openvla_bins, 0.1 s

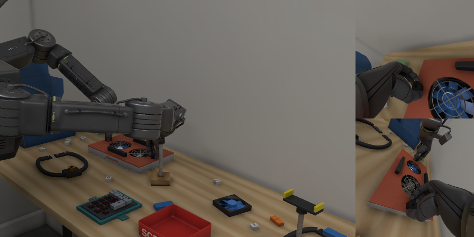R -80 123 1501, -2 95 32, -50 -28 82, 18, tips 13 23 105, 21 54 105, 5 54 105, -8 34 48, -18 34 43. L -259 70 1647, -2 95 31, 17 31 -94, 18, tips 12 -24 104, 20 -54 105, 5 -55 105, -8 -34 48, -18 -34 43. Base. Camera 629, 3 -95 -31

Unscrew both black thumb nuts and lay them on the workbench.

128 128 128 128 128 128 12 128 128 128 128 128 128 128 128 128 128 128 128 128 128 128 128 128 128 128 128 128 11 128 128 128 128 128 128 128 128 128 128 128 128 128 128 128 128 128 128
